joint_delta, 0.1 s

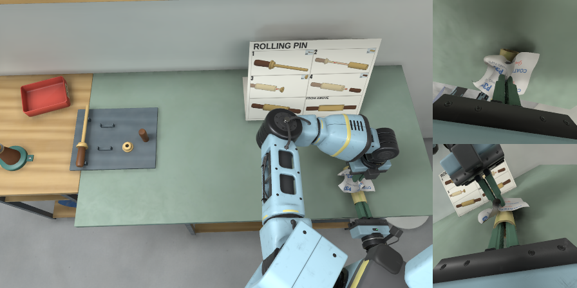R joints 49 14 -92 97 -47 -44 -76, 394 136 41, 71 68 -19, 63 -73 -24, 7. L joints 88 41 -93 97 87 -76 -82, 445 184 62, -13 -14 -98, 69 -73 1, 4. Torso joints 490. Base. Camera -76 362 1097, 29 23 -93, 63 -78 0

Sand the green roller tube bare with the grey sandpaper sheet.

R507498495500505498485515 L507490482583484508594503 T499 B500500500
